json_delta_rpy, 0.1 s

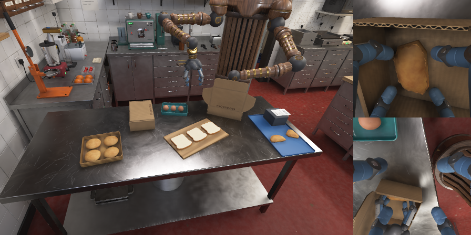R 594 -272 1085, 0 14 -99, -87 49 7, 109, tips 0 -64 179, 65 0 179, 0 64 179, -64 0 179. L 607 -59 911, 0 -26 -97, -71 68 -18, 85, tips 0 53 178, 53 0 178, 0 -52 178, -58 0 178. Base. Camera 1923 11 1723, -77 -24 -59, -32 95 4

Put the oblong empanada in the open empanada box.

{"left": {"position": {"x": -0.3, "y": 1.6, "z": 7.0}, "index": {"index_x": 1.3, "index_y": 0.7, "index_z": -0.2}}}
